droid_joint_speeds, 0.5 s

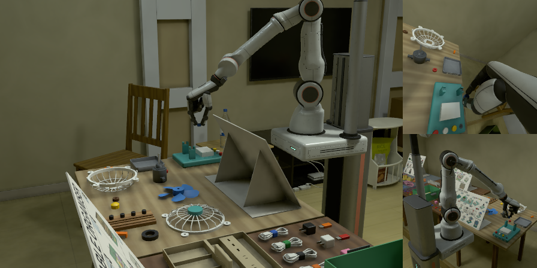R joints 23 -5 135 -9 14 4, 518 -174 188, 2 0 -100, 90 -43 2, 3, tips 22 47 177, 23 80 178, 9 64 89, -15 61 80, -31 59 72. Torso joints 583. Base. Camera 1085 1624 631, -30 -92 -26, -95 31 -1

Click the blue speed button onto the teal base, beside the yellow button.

[0.34, -0.10, 0.17, 1.35, 0.04, -1.71, 1.00, 0.000, 0.000, 0.000, 0.000, 0.000, 0.000, 0.000, 0.000, 0.000, 0.000, 0.000, 0.000, 0.000, 0.000, 0.000, 0.000, 0.000, 0.000, 0.000]
